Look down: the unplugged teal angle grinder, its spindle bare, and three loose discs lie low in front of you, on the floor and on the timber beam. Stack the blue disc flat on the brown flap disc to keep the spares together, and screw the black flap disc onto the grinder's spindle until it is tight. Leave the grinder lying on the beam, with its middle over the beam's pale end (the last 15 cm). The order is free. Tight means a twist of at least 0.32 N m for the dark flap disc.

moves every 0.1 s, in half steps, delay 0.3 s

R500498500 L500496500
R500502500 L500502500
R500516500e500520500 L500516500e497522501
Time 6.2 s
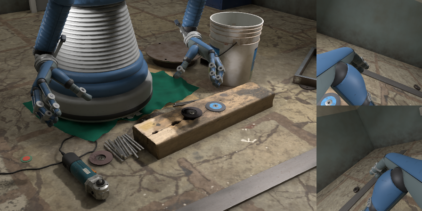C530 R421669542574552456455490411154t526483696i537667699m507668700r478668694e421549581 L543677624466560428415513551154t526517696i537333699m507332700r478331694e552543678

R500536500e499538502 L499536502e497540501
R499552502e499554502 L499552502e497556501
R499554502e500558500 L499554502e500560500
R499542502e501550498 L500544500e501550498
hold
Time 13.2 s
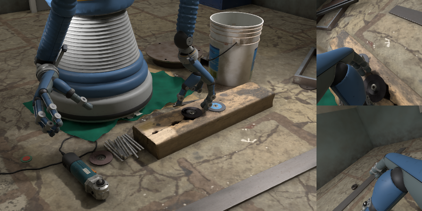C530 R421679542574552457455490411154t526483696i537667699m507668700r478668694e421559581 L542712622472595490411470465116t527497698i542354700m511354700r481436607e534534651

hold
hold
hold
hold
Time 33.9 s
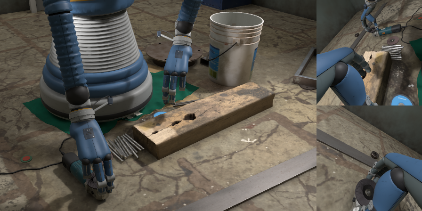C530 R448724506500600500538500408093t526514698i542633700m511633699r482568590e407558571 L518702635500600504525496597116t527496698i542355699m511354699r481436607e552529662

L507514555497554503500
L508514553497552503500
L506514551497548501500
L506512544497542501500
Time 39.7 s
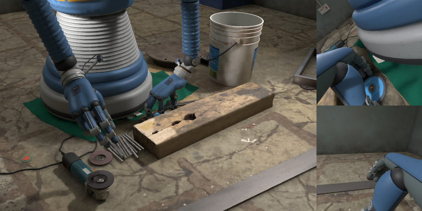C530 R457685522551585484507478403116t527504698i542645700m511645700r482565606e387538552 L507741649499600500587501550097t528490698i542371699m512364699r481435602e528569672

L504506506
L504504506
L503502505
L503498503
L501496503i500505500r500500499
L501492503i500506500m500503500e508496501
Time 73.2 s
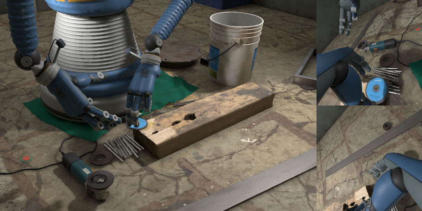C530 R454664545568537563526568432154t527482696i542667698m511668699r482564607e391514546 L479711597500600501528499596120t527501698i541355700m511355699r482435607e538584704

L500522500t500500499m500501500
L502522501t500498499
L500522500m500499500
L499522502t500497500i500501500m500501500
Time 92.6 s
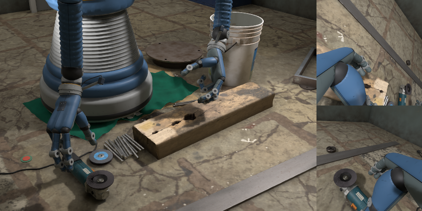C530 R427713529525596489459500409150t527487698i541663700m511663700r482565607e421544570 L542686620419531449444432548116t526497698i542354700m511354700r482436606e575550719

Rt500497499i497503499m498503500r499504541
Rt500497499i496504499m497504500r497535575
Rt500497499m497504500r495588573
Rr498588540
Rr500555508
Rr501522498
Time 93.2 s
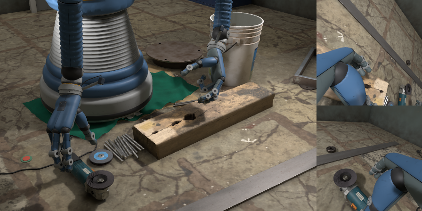C530 R427713529525596488459500409154t527483697i538666699m508667700r478603687e421544570 L542686620419531449444432548116t526497698i542354700m511354700r482436606e575549719

Rr500514498
R502506501t500510502i500492501m500492500r500492499
R504522499t500518502i500488501m500488500r500489500
R507540498t500516501m500489499r500488500
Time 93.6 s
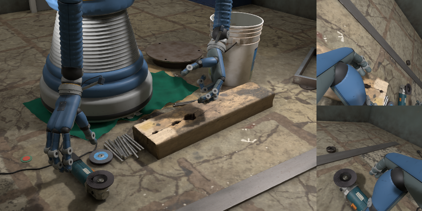C530 R427713529525596488459500409154t526483696i537665699m507667700r478661694e421544570 L542686620419531449444432548116t526497698i542354700m511354700r482436606e575549719

R508554496t500511500i500496498m500489500r500488500
R508558496t500510500i500494499m500488500r500489500
R509560497t500505500i500490499m500488500r500495500
R509558497t500504500i500491500m499495500r500498500
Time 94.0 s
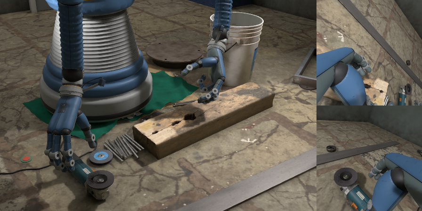C530 R427717529525596489459500409128t527500698i537652701m508655699r478651694e420549572 L542686620420531449444432548116t526497698i542354700m511354700r482436606e575549719

R508558496t500502500i500496500m499496500
R505552497m500499500
R504544499t500508500i500496500m500497500
R502536501t500502500i500499500m500499500
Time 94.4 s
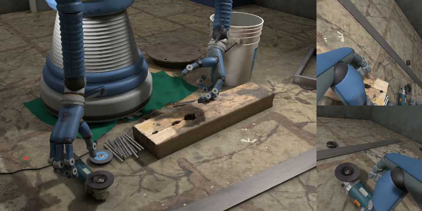C530 R429726528525596489459501409109t527508698i537642700m507643700r478642694e417558577 L542686620420531449444433548116t526497698i542354700m511354700r482436606e575549719

R502532501t500508500i500495500m500496500
R499530502t500496500i500501500m501500500
R500528500498498499500m500501500
R499522502
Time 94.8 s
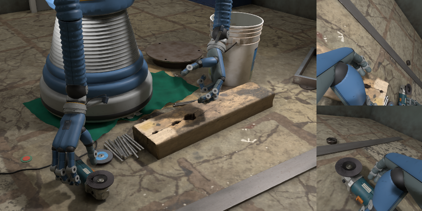C530 R430734528525596489459501409102t527512698i537640700m507641700r478642694e414566582 L542686620420531449444433548116t526497698i542354700m511354700r482436606e575549719

hold
R499506502
hold
Rt500504500i500496500m500495500r500495500
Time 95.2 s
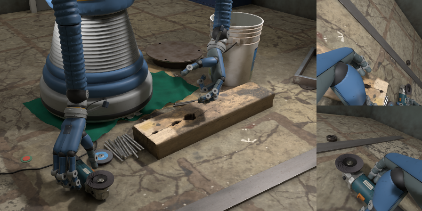C530 R430739528525596489459500409105t527509698i537640700m507641700r478642694e412571585 L542686620420531449444432548116t526497698i542354700m511354700r482436606e575549719

hold
Ri500496500m500495500r500495500
Rt500503500i500496500m500495500r500495500
Rt500503500i500496500m500495500r500495500
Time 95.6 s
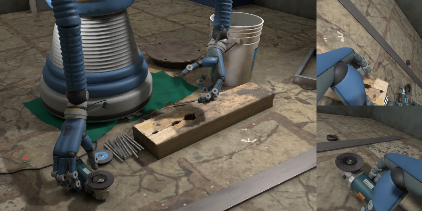C530 R430739528525596489460500409101t527511698i537638700m507638700r478640694e411571586 L542686620419531449444432548116t526497698i542354700m511354700r482436606e575550719

Rt500503500i500495500m500495500r500495500
Rt500503500i500495500m500495500r500495500
Rt500503500i500495500m500495500r500495500
Rt500504500i500495500m500495500r500495500
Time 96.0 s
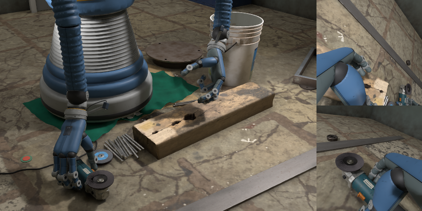C530 R430739528525596488460500409092t527515698i537633700m507632700r478635694e411571586 L542686620419531449444432548116t526497698i542354700m511354700r482436606e575550719

Rt500504500i500495500m500495500r500495500
Rt500504500i500495500m500495500r499495500
Rt500504500i501500500m500495500r499495500
Rt500504500i500501500m500495500r500495500
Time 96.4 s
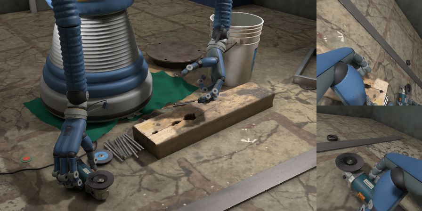C530 R430739528525596488460500408082t527519698i537627700m507626700r479630694e411571586 L542686620419531449444432548116t526497698i542354700m511354700r482436606e575550719

Rt500504500m500495500r500495500
Rt500505500m500495500r500495500
Rt500505500m500495500r500495500
Rt499505500m500495500r500495500
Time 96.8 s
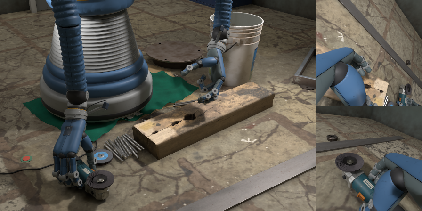C530 R430739528525596488460500409073t527523698i537627700m507619700r478625694e411571586 L542686620419531449444432548116t526497698i542354700m511354700r482436606e575550719

Rt499505500m500495500r500495500
Rt499500500m500495500r500495500
Rt500506499i500496499m500498499r500494500
Rt501518497i500489499m500495498r500497500
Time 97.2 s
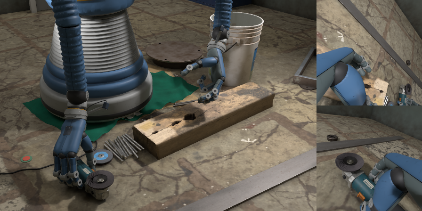C530 R430739528525596488460499408065t527529698i537627700m507613700r478621694e411571586 L542686620420531449444432548116t526497698i542354700m511354700r482436606e575550719

Rt502530494i500483498m500492497
Rt502532493i500482498m500491497
Rt502533493i500481497m500489497r500496500
Ri500480497
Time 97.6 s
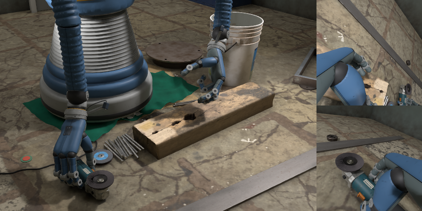C530 R430739528525596488460499409061t527531698i537625700m507612700r478617694e411571586 L542686620420531449444432548116t526497698i542354700m511354700r482436606e575550719

hold
Rm501489497
R500498500501500498500
hold
hold
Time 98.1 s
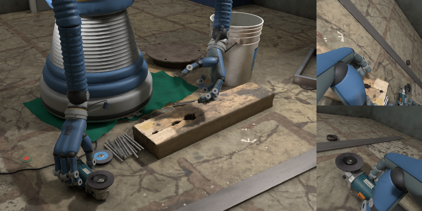C530 R430739528525596488459499409060t527532698i537624700m507611700r478615694e411571586 L542686620420531449444432548116t526497698i542354700m511354700r482436606e575550719

hold
R500488500
R500478500
R500468500
R501458498 L499496502
R502454494
R501454496
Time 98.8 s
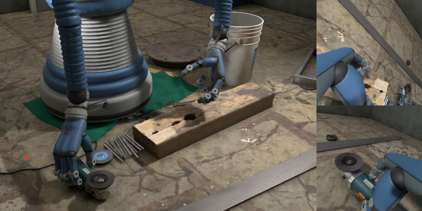C530 R429738528525596488459500409058t526534698i537623700m507612700r478613694e412570585 L542686620419531449444432548116t526497698i542354700m511354700r482436606e575550719

R499456496
hold
Rt504530493i500485498m501487496r500499500
R498484499
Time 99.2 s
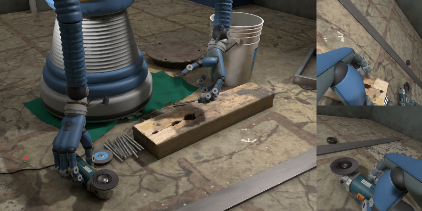C530 R430733528525596488459500409057t526534698i537621700m507612700r478613694e415565581 L542686620419531449444432548116t526497698i542354700m511354700r482436606e575549719

hold
hold
R497498501
R497508501
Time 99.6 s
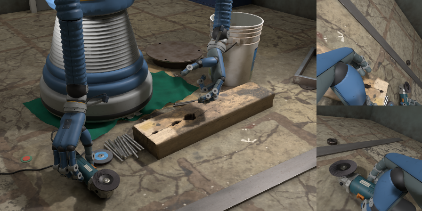C530 R430731528525596489459500409056t526534698i537621700m507612701r478612694e416563580 L542686620419531449444432548116t526497698i542354700m511354700r482436606e575549719

R497518503
R497522503
R496522505
R499520504
R499514504
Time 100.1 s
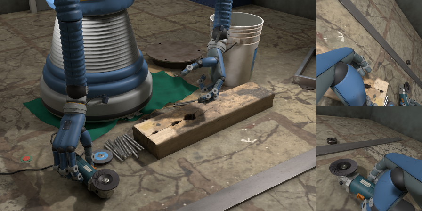C530 R429734528525596488459500409056t526535698i537621700m507612701r478612694e414566582 L542686620420531449444432548116t526497698i542354700m511354700r482436606e575549719

R501514503t502522495i500489498m500490496
Rt501508499i500497500m500497499
Rt500499500i500502500m500501500r500501500
Rt500499500i500504500m500503501r500503500
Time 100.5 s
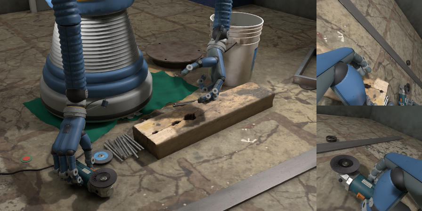C530 R429737528525596488459499409056t526535698i537620699m507612700r478612694e412570585 L542686620420531449444433548116t526497698i542354700m511354700r482436606e575549719

Rt500498500i500504500m500504501r500504500
Rt500497500i500505500m500505500r500505500
Rt501489499i500511500m500516499r500514500
Rt501480499i500518500m500520499r500518500
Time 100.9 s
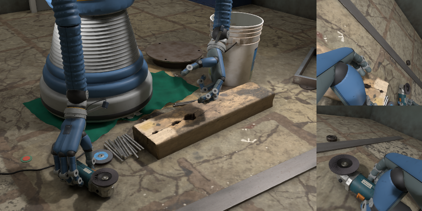C530 R429738528525596488459499409061t526531698i537623699m507614700r478614694e411571586 L542686620420531449444432548116t526497698i542354700m511354700r482436606e575550719

Rt500483500i500514500m500518499r500518500
Rt500491500i500505500
Ri500497500m500503500r500508499
Rt500501500
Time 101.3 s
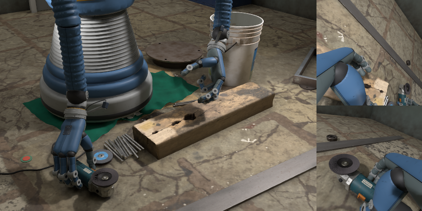C530 R429739528525596488459500409094t527516697i537639700m507633700r478631694e411571586 L542686620420531449444432548116t526497698i542354700m511354700r482436606e575550719

Rr500501500
Rr500498500
hold
hold
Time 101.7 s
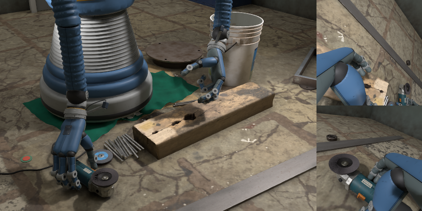C530 R429739528525596488459500409100t526512698i537638700m507638700r478640694e411571586 L542686620420531449444432548116t526497698i542354700m511354700r482436606e575550719

R506496496500508500500
R513494494500516500500
R523492489500526500500
R528492484500534500500
R534494482500540500500
R532498481501540503500
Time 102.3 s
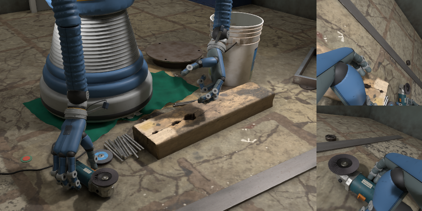C530 R430739528525596487454500411100t526512698i537638700m507638700r478639693e412571586 L542686620420531449444432548116t526497698i542354700m511354700r482436606e575550719

R527500484501536503500
R520498485500528500500
R509498491500518500500
hold
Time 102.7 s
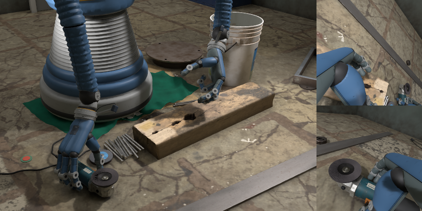C530 R435738525521596483439500421100t526512698i537638700m507638700r478639693e412575591 L542686620420531449444432548116t526497698i542354700m511354700r482436606e575549719

hold
Rt500505500i500495500m500496500r500495500
Rt500506500m500495500
Rt500506500i500495500m500495500r500495500
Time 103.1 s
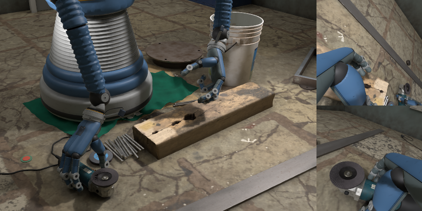C530 R436739523518597482431500428100t526512698i537638700m507638700r478639693e410579595 L542686620420531449444432548116t526497698i542354700m511354700r482436606e575549719

Rt500505500i500495500m500495500r500495500
Rt500504500i500495500m500495500r500495500
Rt500504500i500495500m500495500r500495500
Rt500504500i500495500m500495500r500495500
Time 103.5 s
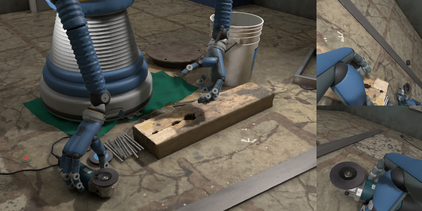C530 R436739523519596481431499428089t527518698i537632700m507633700r478634693e410579596 L542686620419531449444432548116t526497698i542354700m511354700r482436606e575549719

Rt500504500i500495500m500495500r500495500
Rt500504500i500495500m500495500r500495500
Rt500504500i500495500m500495500r500495500
Rt500504500i500495500m500495500r500495500
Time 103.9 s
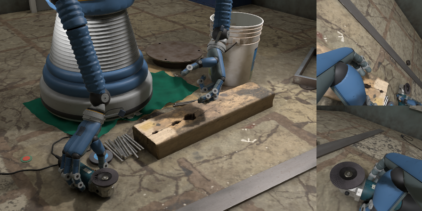C530 R437739523519596481431499428076t527523698i537625700m507626700r478626693e410580596 L542686620419531449444432548116t526497698i542354700m511354700r482436606e575550719

Rt500504500i500495500m500495500r500495500
Rt500504500i500495500m500495500r500495500
Rt500504500i500495500m500499500r500501500
Rt500503500i500495500m500501500
